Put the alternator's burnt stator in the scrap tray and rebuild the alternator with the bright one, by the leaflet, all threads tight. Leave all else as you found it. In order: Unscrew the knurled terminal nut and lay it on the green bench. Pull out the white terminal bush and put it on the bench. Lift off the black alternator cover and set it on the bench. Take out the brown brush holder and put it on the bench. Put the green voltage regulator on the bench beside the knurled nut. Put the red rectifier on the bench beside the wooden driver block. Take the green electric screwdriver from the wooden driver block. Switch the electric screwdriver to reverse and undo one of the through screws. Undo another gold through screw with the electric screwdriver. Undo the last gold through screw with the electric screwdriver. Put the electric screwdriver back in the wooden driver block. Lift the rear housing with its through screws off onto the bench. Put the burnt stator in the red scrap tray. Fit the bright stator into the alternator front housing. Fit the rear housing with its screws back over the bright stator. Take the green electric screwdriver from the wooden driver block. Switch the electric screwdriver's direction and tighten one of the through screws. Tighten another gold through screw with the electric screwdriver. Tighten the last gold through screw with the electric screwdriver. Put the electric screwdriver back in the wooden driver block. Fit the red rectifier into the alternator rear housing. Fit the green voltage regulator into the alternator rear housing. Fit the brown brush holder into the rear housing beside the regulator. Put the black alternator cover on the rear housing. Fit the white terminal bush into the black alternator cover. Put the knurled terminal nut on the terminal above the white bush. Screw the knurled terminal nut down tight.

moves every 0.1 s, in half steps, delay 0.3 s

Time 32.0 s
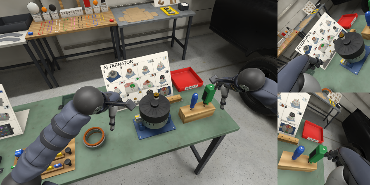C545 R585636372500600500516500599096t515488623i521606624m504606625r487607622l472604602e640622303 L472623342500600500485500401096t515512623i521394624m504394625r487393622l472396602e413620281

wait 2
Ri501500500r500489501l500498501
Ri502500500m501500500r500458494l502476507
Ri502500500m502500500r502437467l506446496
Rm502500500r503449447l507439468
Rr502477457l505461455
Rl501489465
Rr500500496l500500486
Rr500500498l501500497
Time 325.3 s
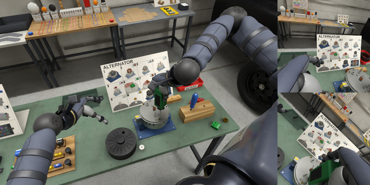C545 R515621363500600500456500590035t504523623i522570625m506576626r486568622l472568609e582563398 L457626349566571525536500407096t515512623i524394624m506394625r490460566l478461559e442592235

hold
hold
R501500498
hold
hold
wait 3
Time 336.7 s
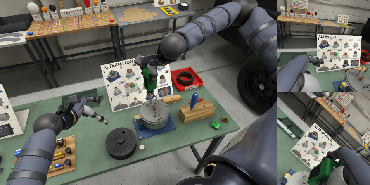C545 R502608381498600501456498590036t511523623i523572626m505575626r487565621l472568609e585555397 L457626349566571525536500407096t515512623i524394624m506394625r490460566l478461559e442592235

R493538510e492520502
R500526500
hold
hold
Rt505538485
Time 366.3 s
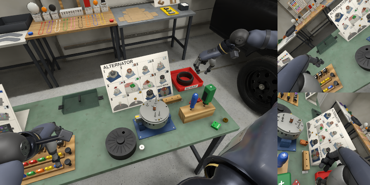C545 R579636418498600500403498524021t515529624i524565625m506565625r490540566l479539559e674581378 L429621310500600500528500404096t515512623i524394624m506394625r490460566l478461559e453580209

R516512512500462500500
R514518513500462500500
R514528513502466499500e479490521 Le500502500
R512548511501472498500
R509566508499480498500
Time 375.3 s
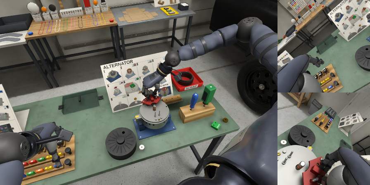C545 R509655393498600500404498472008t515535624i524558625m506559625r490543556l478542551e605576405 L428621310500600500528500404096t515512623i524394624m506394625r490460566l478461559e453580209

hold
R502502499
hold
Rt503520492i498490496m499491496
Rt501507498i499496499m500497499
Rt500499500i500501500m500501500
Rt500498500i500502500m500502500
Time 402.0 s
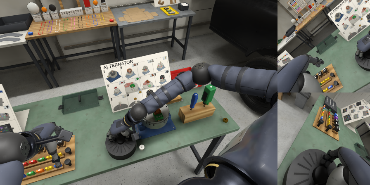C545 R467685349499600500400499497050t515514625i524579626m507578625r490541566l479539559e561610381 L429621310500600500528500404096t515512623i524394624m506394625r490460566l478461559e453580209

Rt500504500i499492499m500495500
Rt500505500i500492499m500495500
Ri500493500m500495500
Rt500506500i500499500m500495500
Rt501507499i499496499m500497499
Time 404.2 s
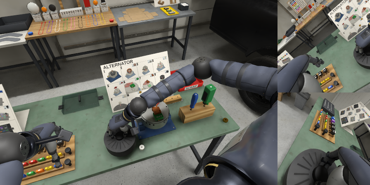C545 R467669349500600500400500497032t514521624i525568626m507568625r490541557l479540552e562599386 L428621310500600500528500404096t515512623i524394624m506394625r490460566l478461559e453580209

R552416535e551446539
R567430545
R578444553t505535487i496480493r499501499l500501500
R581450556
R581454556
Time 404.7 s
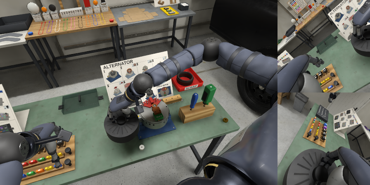C545 R476643355499600500400499497032t514521624i525568626m507568625r490542556l478541551e574584396 L428621310501600500528500404096t515512623i524394624m506394625r490460566l478461559e453580209

R580456554e591472526
R581456556e595472520
R580460554e591480513
R570484548e581494508
R555512538502500499500
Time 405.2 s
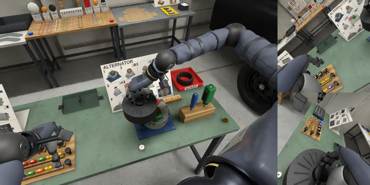C545 R498630370499600500400499497032t515521624i524568626m507568625r490543556l478542551e599577404 L428621310501600500528500404096t515512623i524394624m506394625r490460566l478461559e453580209

R529532521
R508534506
R500522500499500498500
hold
R500500500
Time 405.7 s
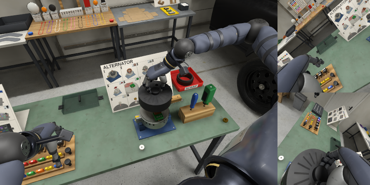C545 R512630380499600501400499497032t515521624i524568626m507568625r490543556l478542551e613579405 L429621310500600500528500404096t515512623i524394624m506394625r490460566l478461559e453580209

hold
R502502499
R502510499501500502500
R502518499501500504500
R502528499
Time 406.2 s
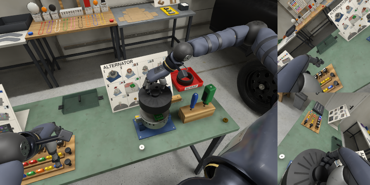C545 R512632380500600500400500498032t515521624i524568626m507568625r490543556l478542551e613579405 L429621310500600500528500404096t515512623i524394624m506394625r490460566l478461559e453580210

R500536500
R500544500
R500548500
R500548500
R500544500e498520499
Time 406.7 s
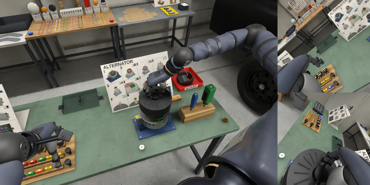C545 R512640380498600501400498497032t515521624i524568626m507568625r490543556l478542551e613584405 L429621310500600500528500404096t515512623i524394624m506394625r490460566l478461559e453580210

R499534498e500512500
R501526498
R502512499
R502504499
hold
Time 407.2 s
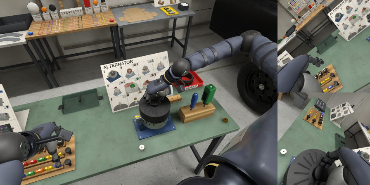C545 R512652380498600501400498497032t515521624i524568626m507568625r490543556l478542551e612590405 L428621310500600500528500404096t515512623i524394624m506394625r490460566l478461559e453580210

hold
R501504498t502519496i498489497m499491497
Rt501500500i500499500m500499500
Rt500499500i500502500m500501500
Rt500498500i500503500m501503500
Rt500497500i500504500m500504500
Rt501493500i500508500m500508500r500499502l500499501
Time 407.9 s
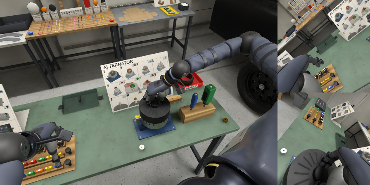C545 R512652380498600501400498498035t515519624i524570626m506569626r490543556l478542551e612590405 L429621310500600500528500404096t515512623i524394624m506394625r490460566l478461559e453580210

Rt501488500i500511500m500512500r501497503l500500503
Rt501488500r500498506l500499504
Rt501490500m500505500r500499504l501497504
Rl501498505
Rr500500502
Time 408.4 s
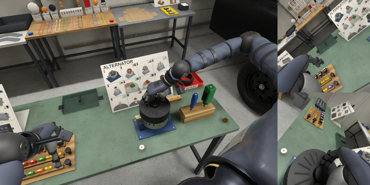C545 R512652380498600501400498497052t515513624i524580626m507580626r490541558l478541553e612590405 L428621310500600500528500404096t515512623i524394624m506394625r490460566l478461559e453580209

Rt500499500m500501499r500500502
R502492501t500502501r500500504l501500502
R502474501t500509500i499497499m500497499l501500500
R492462488500504500500t500519499i499492499m500492499r500500499l500500498
R481468462500510500500t501528496i499488499m499487498r500500497l500500497
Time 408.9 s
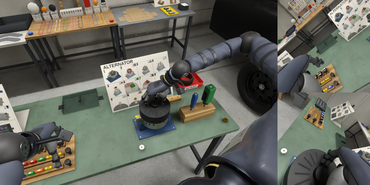C545 R512652380499600501400499497061t515506624i524582626m506583625r490540564l479539559e612590405 L428621310500600500528500404096t515512623i524394624m506394625r490460566l478461559e453580209

R468486434500514500500t500496500i500503500m500503501r500500501l500500501
R459508414499518498500r500500502e421516492
R454528405499520498500e403530482
R454536405500520500500r500500501e400540473
R459548414498518501500e408550464
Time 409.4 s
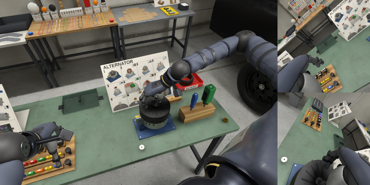C545 R506647367499600501400499508047t516518624i523579625m506579625r490540565l479539559e601589404 L429621310500600500528500404096t515512623i524394624m506394625r490460566l478461559e453580210

R464566427498516501500e424560460
R474586447500512500500e447566461
R485598469e472566467
R494604485500502500500e492564473
R501602496e504560476
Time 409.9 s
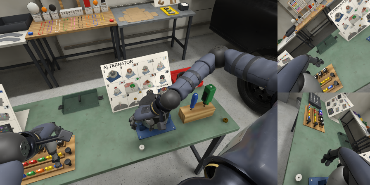C545 R495663346500600500403500523056t515511624i523582625m506582625r490540566l479539559e579604395 L428621310500600500528500404096t515512623i524394624m506394625r490460566l478461559e453580210

R502586499e507546481
R502562501
R502534499
R500514500
hold
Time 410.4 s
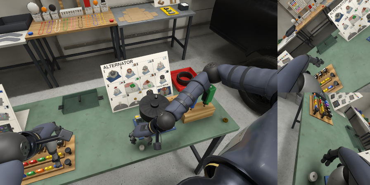C545 R495687344500600500403500524056t515511624i523582625m506582625r490540566l479539559e578617389 L429621310500600500528500404096t515512623i524394624m506394625r490460566l478461559e453580210

hold
hold
R500512500t500507500i500495500m500495500
R499528502
R500534500i500495500m500495500
R500530500t500504500
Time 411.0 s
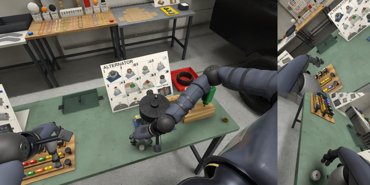C545 R494689344500600500403500524055t515511624i523582625m506582625r490540566l479539559e579619388 L428621310500600500528500404096t515512623i524394624m506394625r490460566l478461559e453580209

R500518500t500514497i500493499m500493498r500500498l500500498
Rt500505499i500498500m500497499r500501500l501500500
Rt499497501i500500501m500500501r500500501l500500501
Ri500503501m500503501l500500501
Rt500500501i500497500m500497501
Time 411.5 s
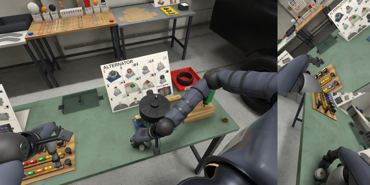C545 R494696344500600500403500524033t515525623i523573625m506573624r490540565l478539559e579623386 L428621310500600500528500404096t515512623i524394624m506394625r490460566l478461559e453580209

Rt500505500i500495500m500495500
Rt500506500i500495500m500495500
Rt500505500i500495500m500494500
Rt500505500i500495500m500495500
Rt500505500i500495500m500495500
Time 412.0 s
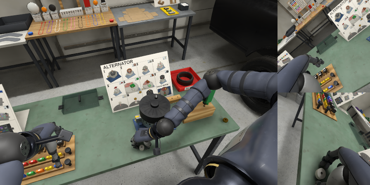C545 R494696344500600500403500524032t515523624i524571625m506571625r490540566l478539560e579623386 L428621310500600500528500404096t515512623i524394624m506394625r490460566l478461559e453580209

Rt500505500i500495500m500494500
Rt500504500i500495500m500495500
Rt500499500i500500499m500494500
Rt501507498i500497499m500498499r500500499
Rt502518495i499493498m499494497r500500497l501500498
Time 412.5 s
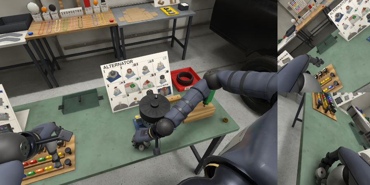C545 R494696344500600500403500524019t515529625i524565626m506563626r490540566l478539560e579623386 L428621310500600500528500404096t515512623i524394624m506394625r490460566l478461559e453580209

Rt502525491i498489497m499492495
Rt502519494i498490497m500492496r500500497l501500497
Rt502519494i498488497m500491496r500500497
Rr500500497l501500497
Ri499488496r500500497
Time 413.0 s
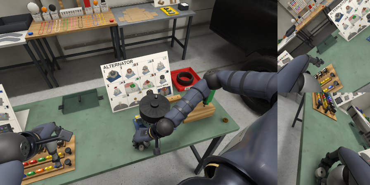C545 R494696344500600500403500524016t515532624i524564626m506561625r490540564l479539558e579623386 L428621310500600500528500404096t515512623i524394624m506394625r490460566l478461559e453580209

Rt502520493r500500497l500500498
R500498500t502521493i498487496l500500498
R500482500m500491496r500501497l500500498e496486507
R500460500t503522492m500490496l500501498e496474514
R502434499e495464518
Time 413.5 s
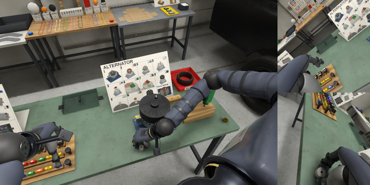C545 R494696344500600500403500524016t515531624i525564625m506561625r490540559l479539554e579623386 L428621310500600500528500404096t515512623i524394624m506394625r490460566l478461559e453580209

R500410500t503523492r499501499l500501499e494454523
R501398502t503524491i498486495m499489495l500501499e495444524
R503392503t503525491r500502499e496440524
R506394513i497485495l500501499e503438524
R512398526r500502499e517436529
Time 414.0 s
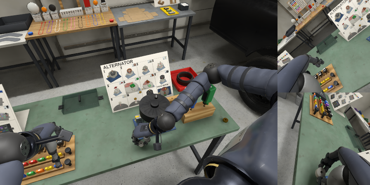C545 R494679344499600500403500524016t515532624i524564626m507561625r490541557l479540552e578612392 L428621310500600500528500404096t515512623i524394624m506394625r490460566l478461559e453580210

R522408546e537438533
R528420563498500501500e558446535
R535436579e577450536
R540450588499500502500e586458529
R543460592499502502500
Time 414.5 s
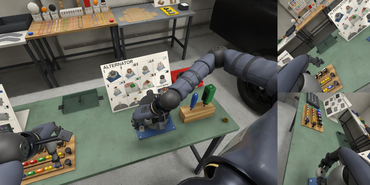C545 R498652351499600500403499524016t514532624i524563626m506561625r490543556l478542551e586596400 L428621310501600500528500404096t515512623i524394624m506394625r490460566l478461559e453580209

R543464592499502502500
R542464594499500502500
R541468592498500501500
R537492579498500501500
R528518563e545500497
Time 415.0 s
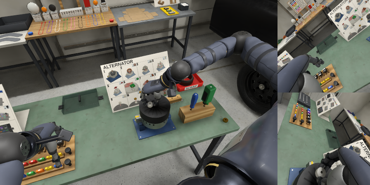C545 R509640376497600499403497525016t514532624i524564626m506561625r490543556l478542551e610587405 L429621310500600500528500404096t515512623i524394624m506394625r490460566l478461559e453580209

R516534535498500501500
R503534512
R499522498
R499508498
hold
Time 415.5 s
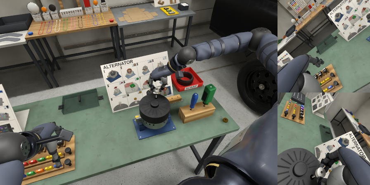C545 R516642392496600497403497525016t514532624i524564626m506561625r490543556l478542551e620588405 L429621310500600500528500404096t515512623i524394624m506394625r490460566l478461559e453580209

hold
R498508501
R496520501
R496528501
R500534500
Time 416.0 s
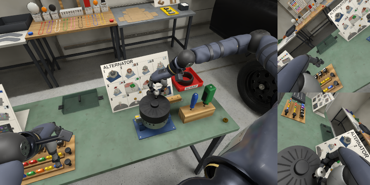C545 R516644392496600497403497525016t514532624i524564626m506561625r490543556l478542551e620589405 L429621310500600500528500404096t515512623i524394624m506394625r490460566l478461559e453580210

R502532499
R500524500
R500512500
R500504500
hold
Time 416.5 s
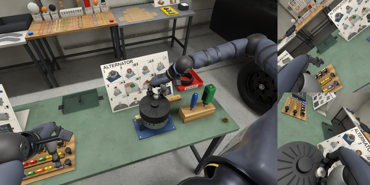C545 R516652392496600497403497525016t514532624i524563626m506561625r490543556l478542551e619593404 L429621310500600500528500404096t515512623i524394624m506394625r490460566l478461559e453580210

hold
Rt502513496i499492498m500495498
Rt501500500i500499500m500499500
Rt500498500i500501500m500501500
Rt500497500i500503500m500503500
Rt500497500i500504500m500504500
Rt500492500i500507500m500509500r500499502l500499501
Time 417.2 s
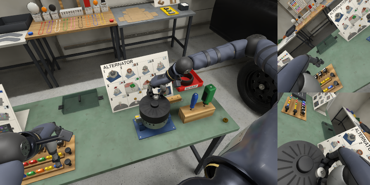C545 R516652392496600497403497525018t515530624i524565626m506562626r490543556l478542551e619593404 L429621310500600500528500404096t515512623i524394624m506394625r490460566l478461559e453580210

Rt500486500i500509500m500511500r500496504l501498505
Rt501485500r500499505l500499504
Rt501487500r500499503l501498504
Rr500501504l501499504
Rr500500504l501499504
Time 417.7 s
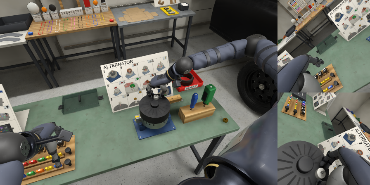C545 R515652392496600497403497525040t515520624i524575626m507574626r490541559l478540554e619593404 L428621310500600500528500404096t515512623i524394624m506394625r490460566l478461559e453580209

Rt500498500
Rr500500502
Rt500500501l500500501
R502494499t500501501r500499501
R502478499t500502501r500499501
R513460501500498500500t500503500
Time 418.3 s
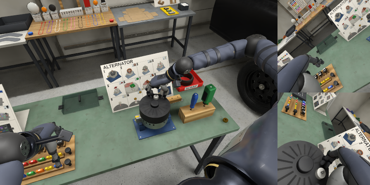C545 R515652392496600497403497525046t515514624i524576626m507575626r490541565l479539559e619593404 L428621310500600500528500404096t515512623i524394624m506394625r490460566l478461559e453580210

R535452498500494500500t500503500e539470499
R561458495502490499500e565470494
R587476492502488499500t499502500e585480484
R601488490500486500500e599484474
R605494490500484500500
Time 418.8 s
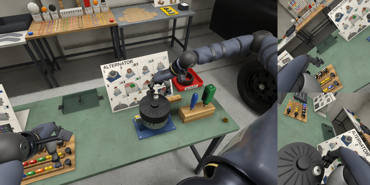C545 R523643391496600497402497521043t516517625i524576626m507575626r490540566l479539560e627588404 L428621310501600500528500404096t515512623i524394624m506394625r490460566l478461559e453580210

R604494491501484498500
R603494489501484498500
R603492489499484498500
R604494491499484498500
R604494491499484498500
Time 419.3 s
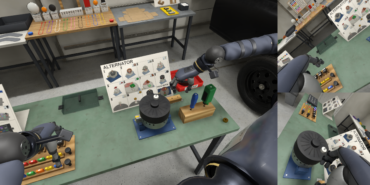C545 R551640389497600499400497507042t515518625i524576626m507575626r490540566l479539560e656584393 L429621310501600500528500404096t515512623i524394624m506394625r490460566l478461559e453580209

R604494491499484498500
R604494491499484498500
R604494491501482498500
R604494491501482498500e558498404
R604496493499484498500e549504405
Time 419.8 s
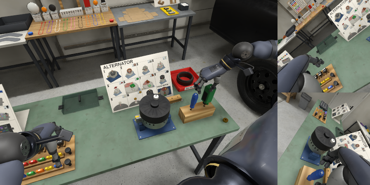C545 R579639386498600499400498492042t515518625i524576626m507575626r490540566l479539560e680581370 L429621310500600500528500404096t515512623i524394624m506394625r490460566l478461559e453580209

R602510493499484498500e537502410
R598530493499486498500e527498421
R584554495499488498500e516498446
R560576497499490498500e509500474
R535594498499494498500
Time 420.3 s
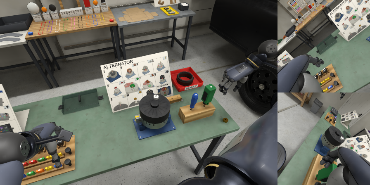C545 R607641383499600500403499478042t515518625i524576626m507575626r490540566l479539560e692581345 L429621310500600500528500404096t515512623i524394624m506394625r490460566l478461559e453580210

R516600499
R506602500
R501604502
R500600500502500499500
R500592500
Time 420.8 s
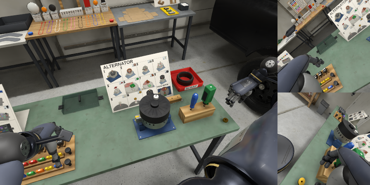C545 R616666383499600500404499473042t515518625i524576626m507575626r490540566l479539560e691581347 L429621310500600500528500404096t515512623i524394624m506394625r490460566l478461559e453580209

R500576500e471502565
R500554500e474500553
R502532499e484502530
R500512500e495502510
Re499500502
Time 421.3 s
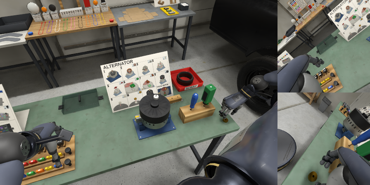C545 R616688383500600500404500473042t515518625i524576626m507575626r490540566l479539560e684583364 L429621310500600500528500404096t515512623i524394624m506394625r490460566l478461559e453580209

hold
hold
R499514498t500501500i500499500m500499500
R499530498499498498500
R500534500
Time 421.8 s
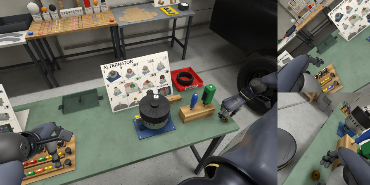C545 R616690383500600500404500473042t515518625i524576626m507575626r490540566l479539560e683583365 L429621310500600500528500404096t515512623i524394624m506394625r490460566l478461559e453580209

R500530500
R500518500
hold
hold
hold
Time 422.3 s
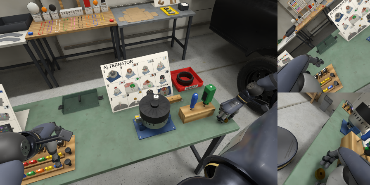C545 R616697382501600500404501472041t515519625i524575626m507574626r490540566l479539560e679585371 L428621310500600500528500404096t515512623i524394624m506394625r490460566l478461559e453580209

Rt500505500i500494500m500495500
Rt500506500i500493500
Ri500493500m500494500
Rt500505500i500493500m500494500
Rt500505500i500493500m500494500
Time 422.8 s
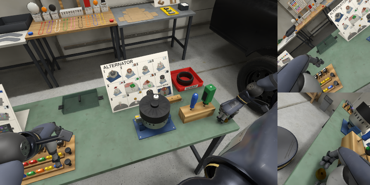C545 R616697382501600500404501472033t515522625i524570626m507571626r490540566l479539560e679585371 L429621310500600500528500404096t515512623i524394624m506394625r490460566l478461559e453580209

Rt500506500i500492500m500494500
Rt500501499i500497499m500494499
Rm500494500
Rt501509498i499493498m500498499
Rt502521495i498489497m499495497r500500498l500501498
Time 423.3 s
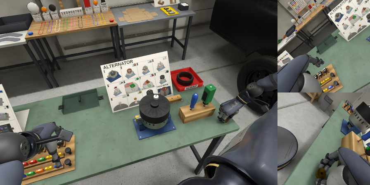C545 R616697382501600500404501472021t514526625i525563627m507563626r490540566l479539560e679585371 L429621310500600500528500404096t515512623i524394624m506394625r490460566l478461559e453580209

Rt503526493i498487497m499493496r500500497l501500497
Rt503524493i497486496m499491496l501500497
R500500500r500500497l501501497
Rt503522493i497485495r500500497l501500497
Rl500500498
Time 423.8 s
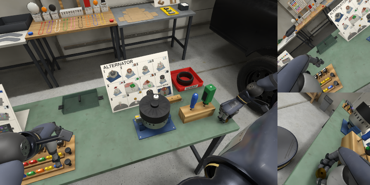C545 R616697382501600500404501472018t514529625i525562627m506561625r490540563l479539557e679585371 L429621310500600500528500404096t515512623i524394624m506394625r490460566l478461559e453580209

Rr500500497l500500498
hold
R500498500
R500482500r500501498l500501498
R500460500
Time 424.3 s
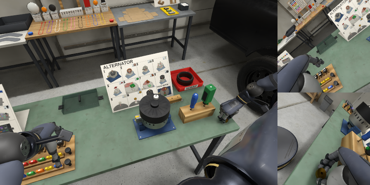C545 R616697382501600500404501472018t514528625i525562627m506561625r491540559l479540553e679585371 L429621310500600500528500404096t515512623i524394624m506394625r490460566l478461559e453580209

R499432498
R499410498t504522493r499501499l500501499e535470440 Le501500502
R502398499t504524492i497485494
R502394499498500501500t505526491i496483494m500490496r499501499
R500392500t505529489i496482493m500488495r500502499
